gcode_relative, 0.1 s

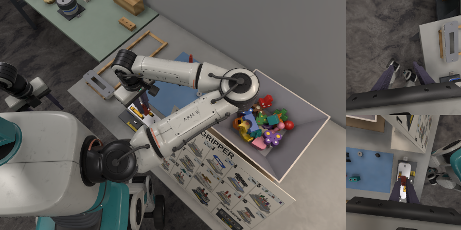R 302 -238 159, 0 0 -100, -71 70 0, 16. L 319 140 119, 0 0 -100, 67 -74 0, 70. Base. Camera -83 -388 900, 42 5 -90, -2 -100 -7

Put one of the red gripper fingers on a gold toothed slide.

T1 G91 G1 X-0.2 Y-0.1 Z-1.0 A0.0 B0.0 C0.0 S0.3
